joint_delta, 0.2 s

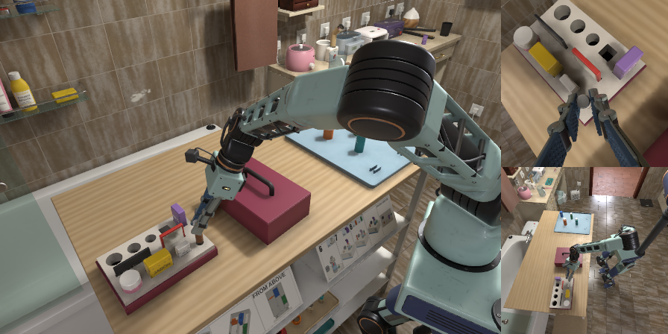R joints -60 48 -63 113 -92 -53 -94, 557 191 106, 33 33 -88, 69 -73 -1, 18. Torso joints 383. Base. Camera 126 610 706, 44 -67 -60, -85 -53 -3

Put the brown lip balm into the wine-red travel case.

R501504505502508504494492
